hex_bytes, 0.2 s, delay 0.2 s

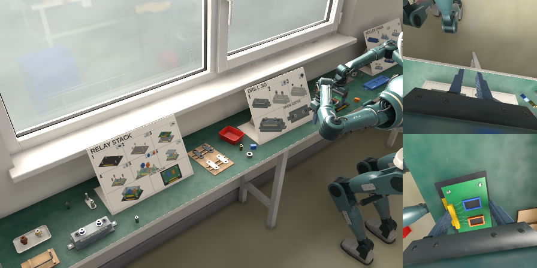R 789 1204 1864, -1 100 0, -62 -1 78, 81. L 585 1098 1529, 0 100 -1, -83 0 -56, 28. Base. Camera 1229, 0 61 79, 100 0 0

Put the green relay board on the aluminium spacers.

80080080080080080027A800800800800800800BF6800800800
